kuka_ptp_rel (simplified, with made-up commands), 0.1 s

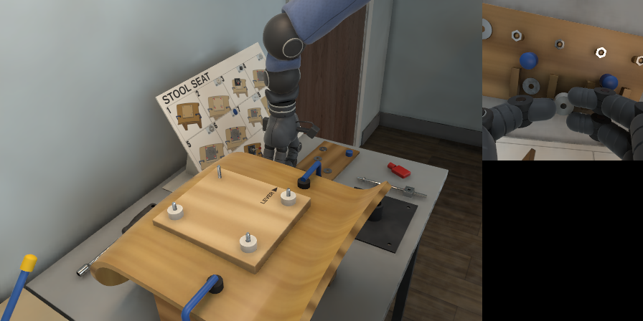R joints 26 119 -66 105 -49 16 47, 291 -895 29, -1 0 -100, 74 67 0, 11, tips 0 -18 158, 15 15 160, -15 15 160. Torso joints 599. Base. Camera 601 -107 625, -21 -81 -54, -95 29 -7

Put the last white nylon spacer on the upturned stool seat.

PTP_REL {A1 -0.03, A2 0.96, A3 1.35, A4 0.46, A5 -1.10, A6 0.85, A7 0.20}
GRIP(0.0)
